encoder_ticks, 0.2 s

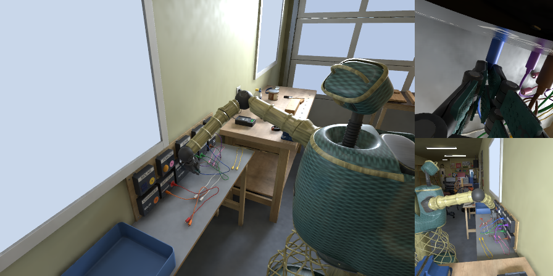R joints 107 33 53 98 -92 -88 71, 762 -260 55, -3 -50 -86, -17 -85 50, 5. Torso joints 622. Base. Camera 325 843 942, 27 -84 -48, -96 -29 -2
3264,2423,2648,3161,997,1045,2859,5,622,0,0,2048

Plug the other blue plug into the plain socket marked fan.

3265,2420,2646,3155,986,1051,2863,0,622,0,0,2048
